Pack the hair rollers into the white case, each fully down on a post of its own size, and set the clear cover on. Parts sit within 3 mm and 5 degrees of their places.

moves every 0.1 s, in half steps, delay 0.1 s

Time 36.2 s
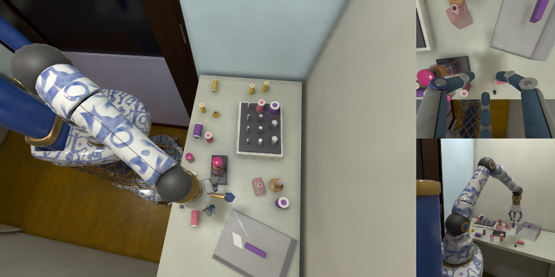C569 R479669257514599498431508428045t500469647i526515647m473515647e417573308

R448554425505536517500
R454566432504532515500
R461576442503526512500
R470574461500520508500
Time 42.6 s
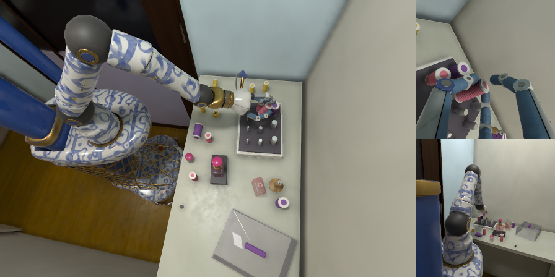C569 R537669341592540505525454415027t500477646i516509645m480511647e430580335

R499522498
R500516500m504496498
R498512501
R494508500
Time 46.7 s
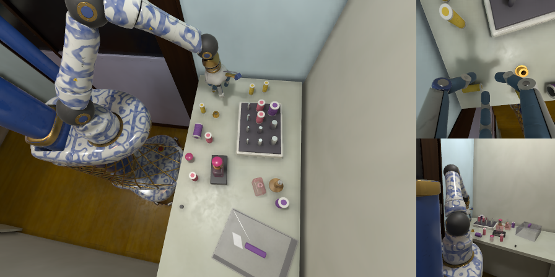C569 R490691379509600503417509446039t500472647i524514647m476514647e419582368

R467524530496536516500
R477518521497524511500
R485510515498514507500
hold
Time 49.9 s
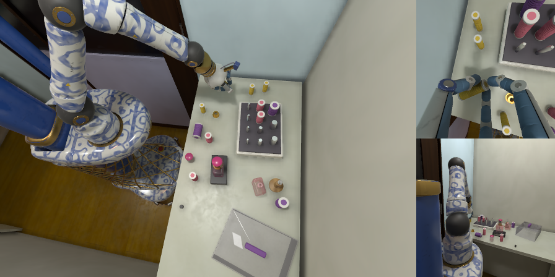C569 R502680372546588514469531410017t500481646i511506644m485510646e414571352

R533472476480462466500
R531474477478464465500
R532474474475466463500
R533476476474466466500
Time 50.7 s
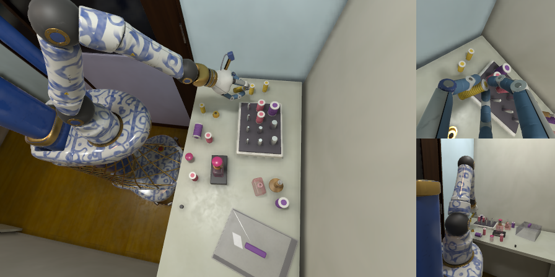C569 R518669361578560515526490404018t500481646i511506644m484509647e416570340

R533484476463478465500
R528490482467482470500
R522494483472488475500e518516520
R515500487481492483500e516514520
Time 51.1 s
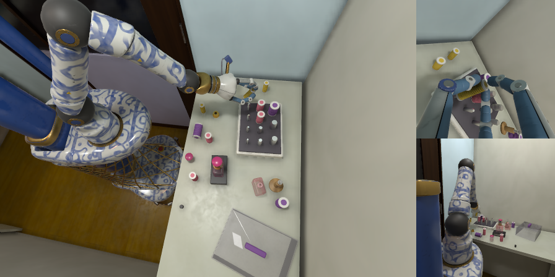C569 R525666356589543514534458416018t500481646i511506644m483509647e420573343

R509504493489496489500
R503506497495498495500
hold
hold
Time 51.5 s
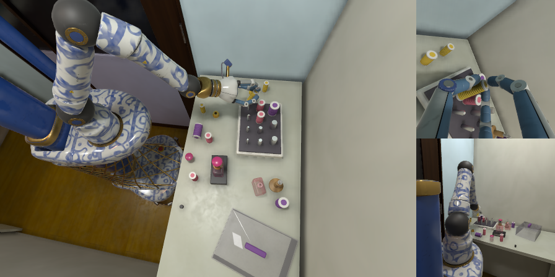C569 R526667356590541514534454418018t500481646i511506644m483509647e422575344

R500512500501500496500
R502526499502500491500
R502528499
R500520500
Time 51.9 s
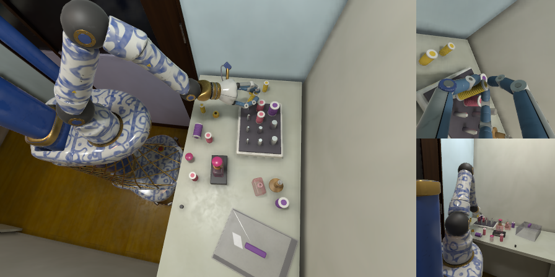C569 R526671356592537514532453417018t500481646i511506644m483509647e426578345

R498514499
R498512499
R494510500
R489508499
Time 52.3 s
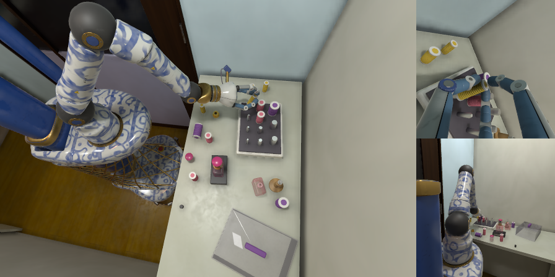C569 R525674356592537514532453417018t500481646i511506644m483509647e428579346

R487508497501500502500
R487510497500500506500
R489516499499500511500
R492522500498500515500
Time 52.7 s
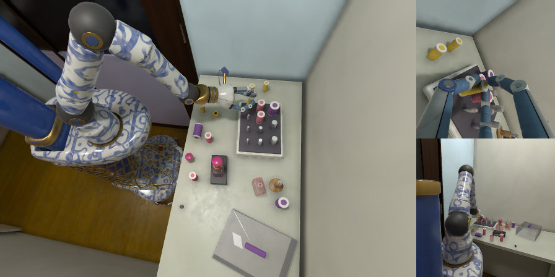C569 R522677355589543514534455418018t500481646i511506644m484509647e427579345

R498524499497500518500
R500522500497500518500t500503499m504496498
R500518500497500513500t500501500m501498499
R500516500499500511500t500499500m499500500
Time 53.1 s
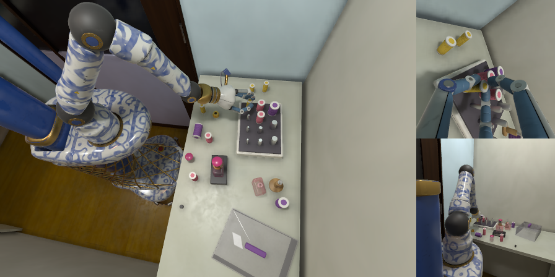C569 R522682355585552513539457419018t500480647i511506644m484510647e428579345

R502512499t500499500i501501500m498500500
R500506500t500498500i502501500m498501500
Rt500498500i503502500m498501500
Rt500497500i503502500m498501500
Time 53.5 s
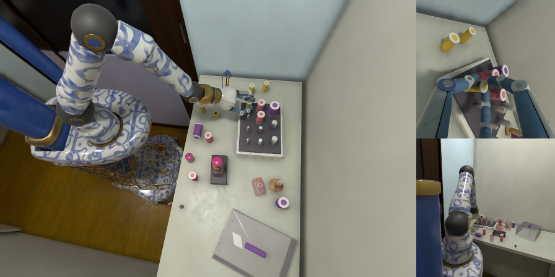C569 R522683355583554513540458419023t500478647i512507644m481511647e428580345

Rt500499500i505503501m498501500
Ri505503502
Ri505503502
R500490500
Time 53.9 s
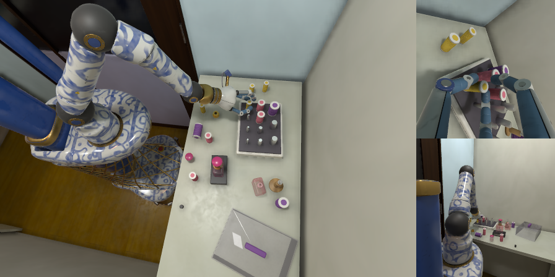C569 R522683355583554513540458419029t500477647i518510646m480512647e428580345

R501480502t500498500i504502501m498501500
R499470504501500502500t500496500i505503501m497502500
R499466513499498504500
R498470536498492509500
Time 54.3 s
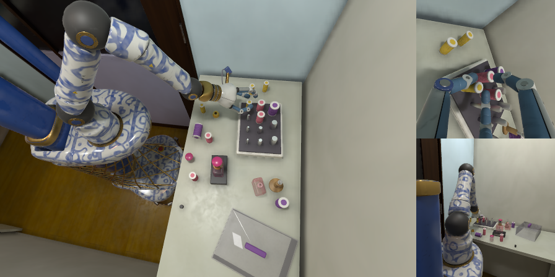C569 R522678357582555513541458419037t500474647i523513647m477513647e424576344

R494482560496488516500
R493500577495486520500
R490520584496484522500
R492536569497488518500
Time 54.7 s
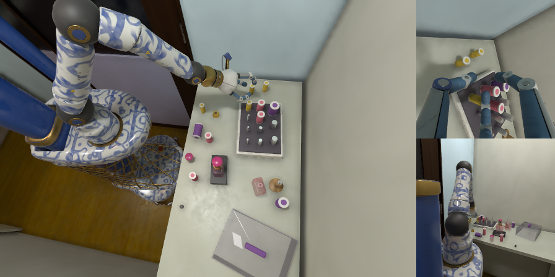C569 R520679374571568520556463426038t500473647i524514647m477514647e422575347

R494542545497492511500
R498536523
R498524509501498502500
R498514501
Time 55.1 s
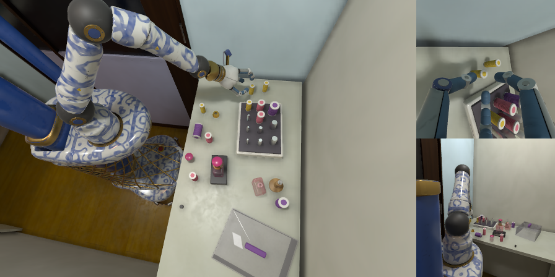C569 R519686379568570521559464428038t500473647i524514647m477514647e426579351

hold
R500500500
hold
R502500501
R516510504
R529520506
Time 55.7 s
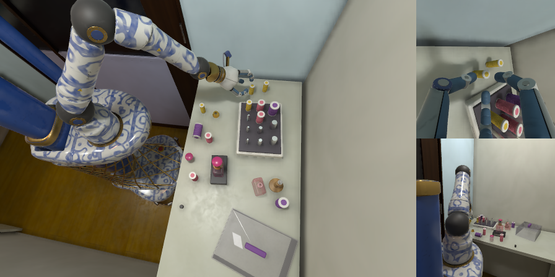C569 R520686379568570521559465428038t500473647i524514647m477514647e428581351

R536526509
R531524508t500503500i497498500m503498500
R522516504t500503499i496498498m504497498
R513508503t500504499i494497498m506496498
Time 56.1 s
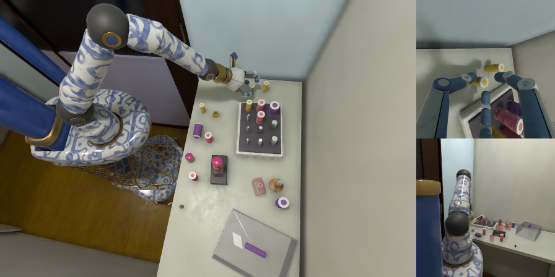C569 R527692381568571521560465428035t500474647i522513647m478513647e433587352

R505502503t500504500i496498500m504498500
R501500504
R501500502t500504501i498499501m502499501
Rt500504500i497498500m503498500
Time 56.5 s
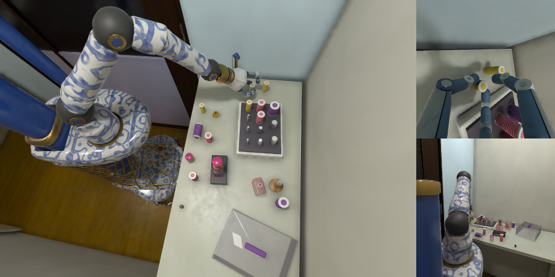C569 R528692382568570521560465428026t500479646i518511646m482511646e434588353

Rt500502499i497498499m503498499
Rt500503498i496498498m505497497
Rt500504498i496497498m506495497
R500490500m505496498
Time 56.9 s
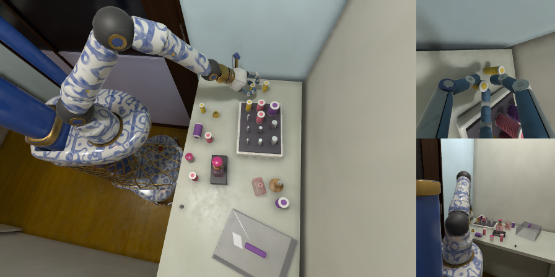C569 R528692382568570521559465428021t500480646i514508645m484510646e434588353

R499478498
R499458496m503495499
R497440490t500504499
R496424478500504500500
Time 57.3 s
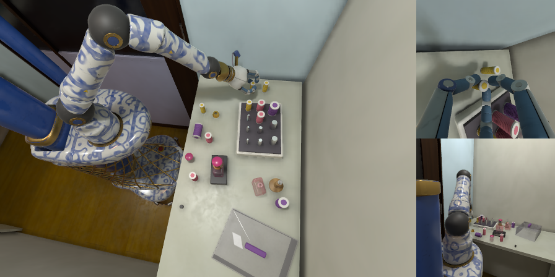C569 R528686381568570521559465428018t500480646i512507644m485510647e430583350

R494416462500506500500
R491422446500508500500
R489432430500512500500
R486444421500514500500
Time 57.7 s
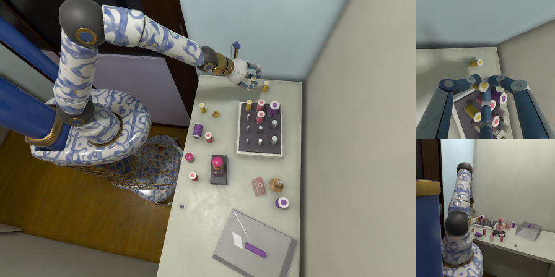C569 R526667369569570517554464424018t500480647i512507644m485510647e420573343

R484462413498516501500
R485480409498516501500
R486496415500516500500
R489514430500514500500
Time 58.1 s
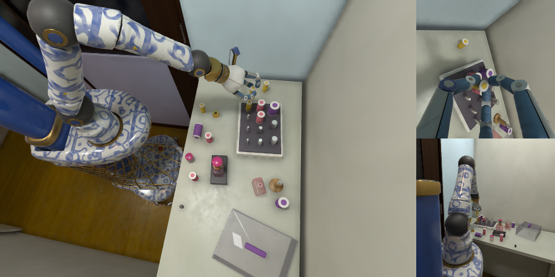C569 R523662352571570510547464419018t500480647i512507644m485510647e414569337

R492526448500510500500
R494526473m503494497
R497520488498502501500
R499512496
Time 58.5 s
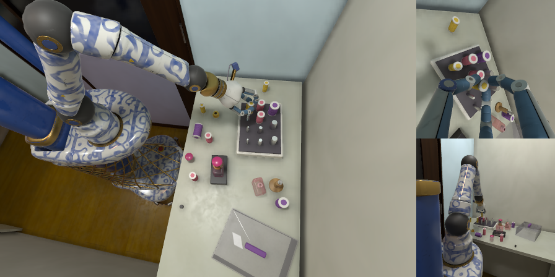C569 R521667343571570505542464416018t500480647i512507644m485510646e416569335

hold
hold
hold
R500506500502500501500
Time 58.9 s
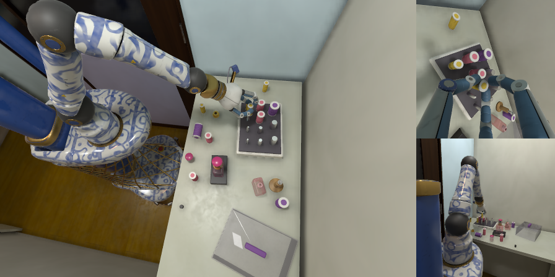C569 R521668343571570505541464416019t500480647i512507644m484510646e416570336

R498514501
R498516501
R498516501
R499520498
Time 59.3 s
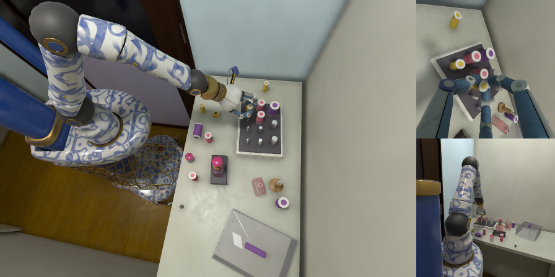C569 R521671343571571505542465416019t500480647i512507644m484510646e418571335

R499524498
R499530498
R499536498t500503499m502496499e522516511
R500536500t500501500m501499500e522516512
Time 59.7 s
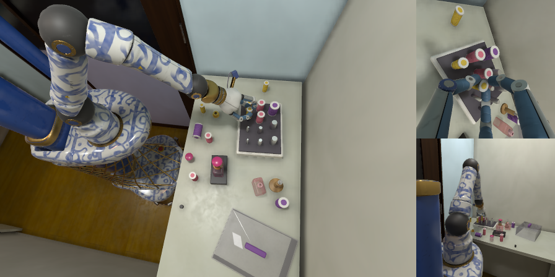C569 R521678342571571505541465416019t500480647i512507644m484510646e422573336

R501532502t500499500m500501500e521516507
R500522500t500499500i501501500m499501500
R500512500t500498499i502501500m498501499
R500504500t500497499i503502500m498501499
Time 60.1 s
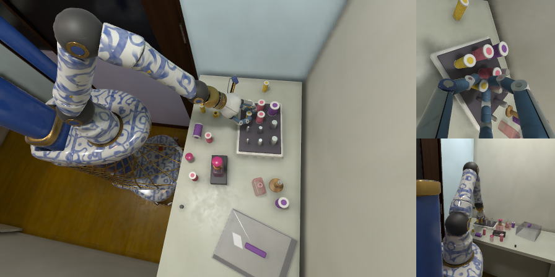C569 R521683342571571505542465416022t500479647i513507644m483511646e425576337

Rt500497500i503502500m497501500
Ri504502500
Ri504503501
R500498500i504503502
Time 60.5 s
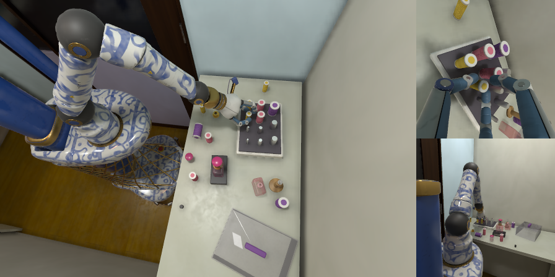C569 R521683342571571505542465416028t500476647i516509644m480512646e425576337

R500488500i503502502
R500476500t500497500i505503501m497501500
R502462506500498500500m496502500
R505456517500494500500
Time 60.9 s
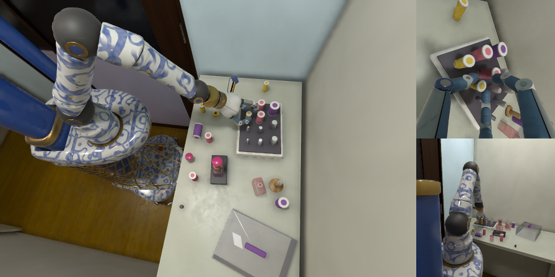C569 R521680343571571506542465416034t500474647i521512646m479512646e423574336

R516460541499486498500
R525474568499478498500
R534492584502474499500i501500500
R537506595501470498500
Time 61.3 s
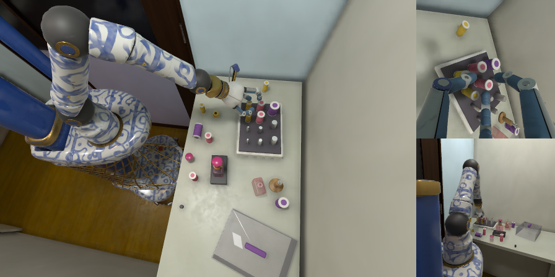C569 R526673356570570516553465423038t500473647i523513646m476514646e423574334

R537522595501470498500
R534536592501472498500
R529544573501478498500
R520548555501484498500
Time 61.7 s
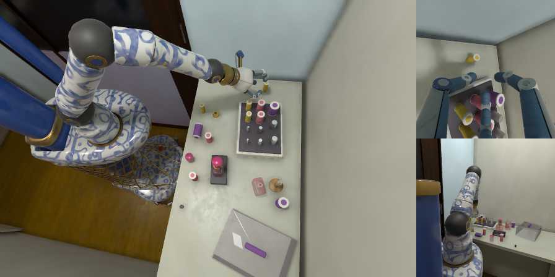C569 R533678374566569528566464434038t500473647i524513646m476514646e434584334

R511540532501490498500
R504528513
R501514502500498500500
hold
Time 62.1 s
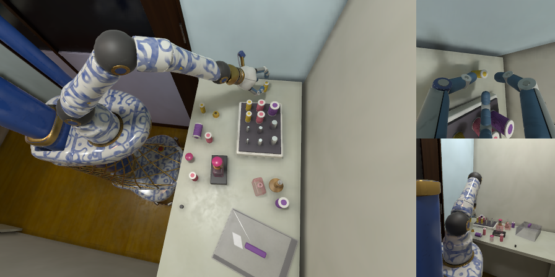C569 R535686380565568533569464438038t500473647i524513646m476514646e439589335

hold
hold
R512510507
R526522511
